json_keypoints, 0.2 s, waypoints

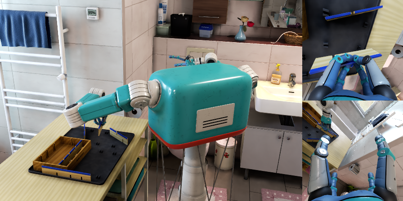R 442 -120 1201, 59 75 -30, 79 -61 1, 126, tips 0 -73 123, 72 0 123, 0 72 123, -72 0 123. L 507 310 912, 31 -16 -94, 92 31 25, 3, tips 0 7 123, 7 0 122, 0 -10 123, -10 0 123. Base. Camera -1138 797 1754, 83 -41 -38, -43 -90 1
{"right": {"points": [371.3, -209.5, 1237.3, 384.1, -74.7, 1200.0, 499.5, -164.4, 1201.4], "thumb": [0.0, -72.5, 123.2], "index": [72.4, 0.0, 123.3], "middle": [0.0, 72.4, 123.3], "ring": [-72.4, 0.0, 123.3]}, "left": {"points": [470.6, 328.6, 1024.8, 517.8, 313.4, 914.9, 496.6, 306.3, 909.2], "thumb": [0.0, 6.7, 123.1], "index": [7.5, 0.0, 122.4], "middle": [0.0, -9.8, 122.8], "ring": [-9.8, 0.0, 122.8]}, "base": [0.0, 0.0, 0.000]}

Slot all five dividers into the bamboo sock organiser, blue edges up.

{"right": {"points": [371.1, -209.4, 1237.3, 383.9, -74.6, 1200.0, 499.2, -164.3, 1201.5]}, "left": {"points": [461.6, 336.4, 1039.7, 508.1, 327.2, 929.0, 490.7, 318.6, 924.2], "thumb": [0.0, -18.3, 103.5], "index": [-23.9, 0.0, 95.0], "middle": [0.0, 23.0, 94.3], "ring": [22.9, 0.0, 94.9]}}
